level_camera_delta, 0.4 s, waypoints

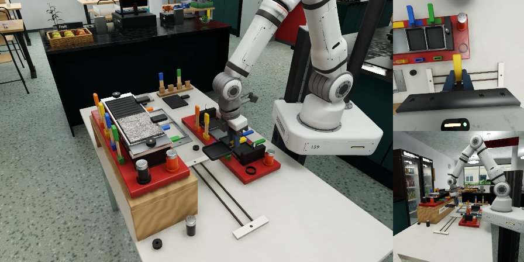R 132 536 730, 19 98 9, 50 -1 -87, 17. Base. Camera 719, 0 56 83, 100 0 0

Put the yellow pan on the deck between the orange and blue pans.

R498453651501500501483 B500500500
